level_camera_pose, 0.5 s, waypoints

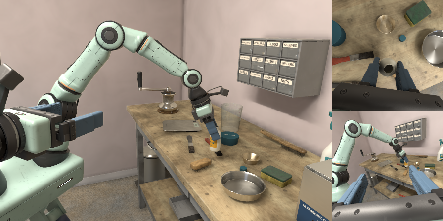R -172 150 449, 43 7 90, 90 3 -44, 94. L 181 353 843, 42 90 -7, -17 1 -99, 38. Camera 467, 0 30 95, 100 0 0
R457537362543507590590503456094 L545588461542590493483501401038

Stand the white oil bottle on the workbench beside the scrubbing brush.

L518596462542591493484500401033
